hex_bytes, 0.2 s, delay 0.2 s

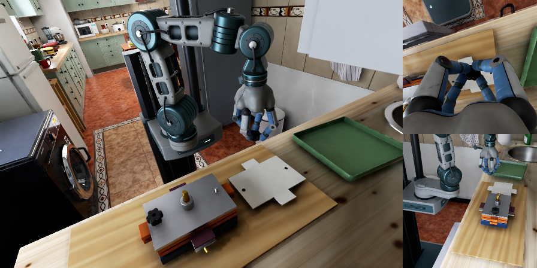R 118 355 486, 0 100 -1, 81 0 -58, 24, tips 0 -12 152, 19 0 155, 0 31 159, -19 0 155. Base. Camera 484, -7 58 82, 99 11 0

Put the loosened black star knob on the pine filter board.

8877B09BC7FE7FDCFAF188007F280880080D8008007FF7F380080D800800800800
